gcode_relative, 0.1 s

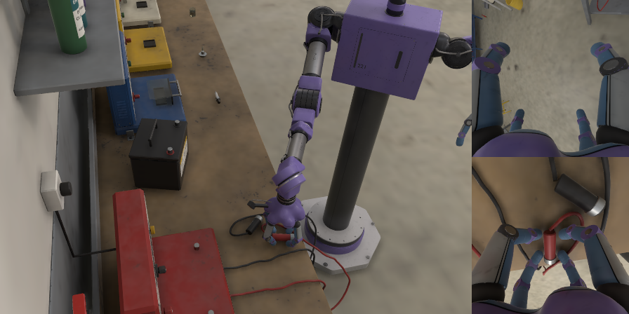R 796 -147 22, 6 2 -100, -89 45 -4, 54, tips 0 -37 179, 36 0 179, 0 37 179, -37 0 179. L 474 416 384, 55 20 -81, 10 -98 -18, 195, tips 0 110 179, 110 0 179, 0 -110 179, -110 0 179. Camera 1775 34 1355, -67 -24 -70, -37 93 3

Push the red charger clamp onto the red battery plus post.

T1 G91 G1 X0.2 Y-0.5 Z-1.1 A0.0 B0.0 C0.0 S43.8
